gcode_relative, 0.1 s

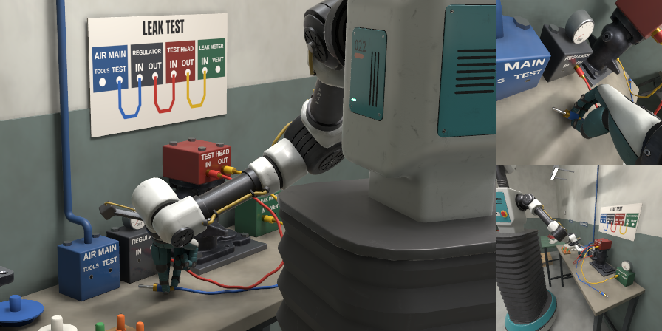R 177 -566 825, 0 0 -100, -55 -83 0, 7, tips 14 34 124, 25 56 126, 6 56 125, -10 40 60, -21 39 54. Base. Camera 564 889 1411, -35 -91 -22, -94 35 1

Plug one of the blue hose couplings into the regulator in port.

G91 G1 X0.2 Y-0.9 Z6.9 A0.0 B0.2 C-2.0 S0.0
M100 (thumb) 0.2 1.3 -0.2
